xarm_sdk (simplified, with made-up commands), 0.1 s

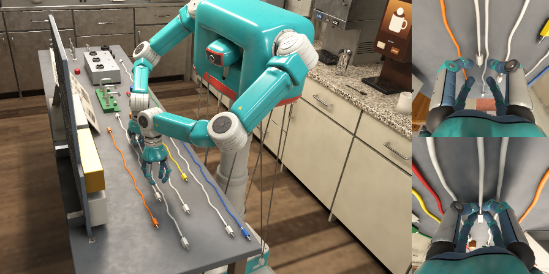R 347 -229 13, -3 -23 -97, 61 -78 17, 13, tips 0 -10 121, 11 0 121, 0 16 122, -16 0 122. L 413 111 72, 2 25 -97, -79 -59 -17, 37, tips 0 25 123, 25 0 123, 0 -25 123, -25 0 123. Base. Camera 836 1052 881, -46 -71 -52, -86 51 6
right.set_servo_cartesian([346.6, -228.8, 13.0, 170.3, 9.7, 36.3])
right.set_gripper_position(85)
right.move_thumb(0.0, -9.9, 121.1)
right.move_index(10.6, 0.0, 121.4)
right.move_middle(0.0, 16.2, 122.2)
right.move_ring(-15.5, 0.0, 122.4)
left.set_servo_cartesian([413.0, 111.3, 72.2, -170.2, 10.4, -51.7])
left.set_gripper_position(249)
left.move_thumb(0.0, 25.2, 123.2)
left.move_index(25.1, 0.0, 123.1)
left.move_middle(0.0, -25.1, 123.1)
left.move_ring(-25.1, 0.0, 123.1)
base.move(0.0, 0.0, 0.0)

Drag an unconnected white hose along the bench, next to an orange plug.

right.set_servo_cartesian([346.8, -229.6, 29.7, 170.3, 9.7, 36.8])
right.set_gripper_position(0)
right.move_thumb(0.0, 10.1, 107.1)
right.move_index(-19.4, 0.0, 97.4)
right.move_middle(0.0, -15.8, 98.2)
right.move_ring(16.5, 0.0, 98.4)
left.set_servo_cartesian([413.1, 111.2, 72.2, -170.2, 10.4, -51.7])
left.set_gripper_position(247)
left.move_thumb(0.0, 24.8, 123.6)
left.move_index(25.2, 0.0, 123.6)
left.move_middle(0.0, -25.2, 123.6)
left.move_ring(-25.2, 0.0, 123.6)
